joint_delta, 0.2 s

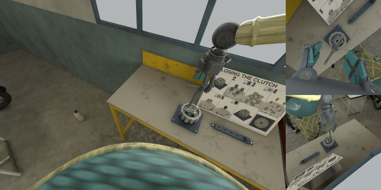R joints 142 44 40 125 -65 -65 -40, 591 -207 301, 0 0 -100, -99 -15 0, 76. Torso joints 735. Base. Camera 126 11 728, 63 10 -77, 15 -99 0

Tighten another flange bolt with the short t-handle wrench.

R473522536501481473254500 B500500500
